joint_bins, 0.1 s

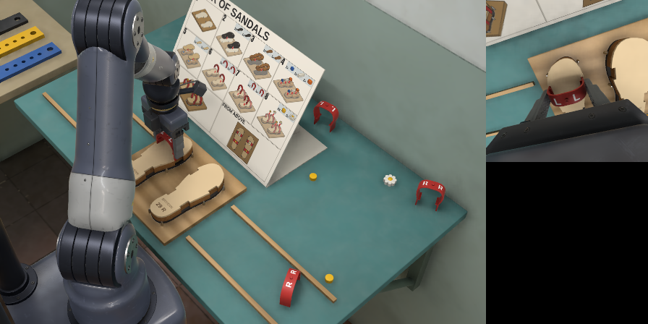R joints -39 39 97 0 45 39, 385 265 56, 0 0 -100, 0 -100 0, 67. Torso joints 481. Base. Camera -180 -645 1176, 44 50 -75, 76 -65 0

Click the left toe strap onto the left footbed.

128 129 128 128 127 128 133 128 128 128 128
